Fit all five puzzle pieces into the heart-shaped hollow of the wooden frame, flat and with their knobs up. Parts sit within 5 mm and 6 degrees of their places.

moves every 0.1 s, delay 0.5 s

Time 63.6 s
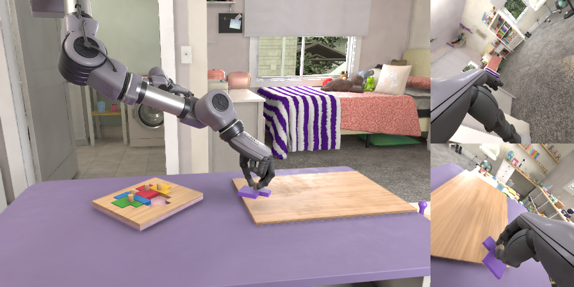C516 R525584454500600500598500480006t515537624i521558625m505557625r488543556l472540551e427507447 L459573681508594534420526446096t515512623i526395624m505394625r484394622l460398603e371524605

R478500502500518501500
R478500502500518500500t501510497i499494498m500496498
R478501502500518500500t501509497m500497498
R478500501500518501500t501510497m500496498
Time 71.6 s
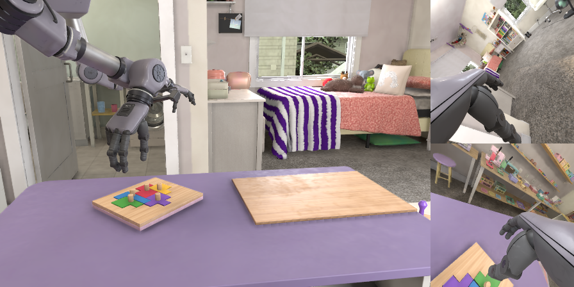C516 R452566441499600500460500408068t515505624i524588625m505588625r489540566l473537559e405480422 L459573681508594534420526446096t515512623i526395624m505394625r484394622l460398603e371524605

done
